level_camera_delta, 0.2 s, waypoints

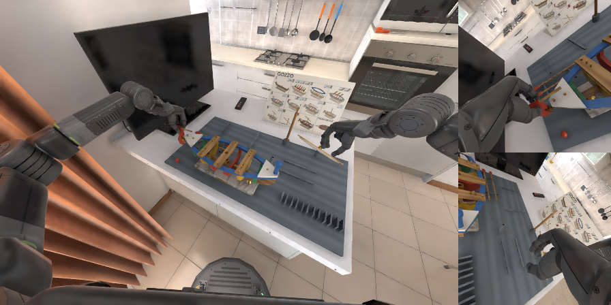R 344 372 363, 0 100 0, -26 0 96, 24, tips 15 28 124, 23 66 125, 7 66 126, -10 40 66, -21 39 59. L -217 419 535, 2 100 0, -47 1 -88, 9, tips 15 -35 125, 23 -58 126, 6 -59 125, -10 -42 59, -21 -41 53. Base. Head 3 47. Camera 1486, 0 73 68, 100 0 0

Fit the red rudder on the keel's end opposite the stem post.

R500500500i500500501m500500500r500500500l500500499 L501505500500500500491t501494498i499504499m500503499r500501500l500500500 B500500500 E500500
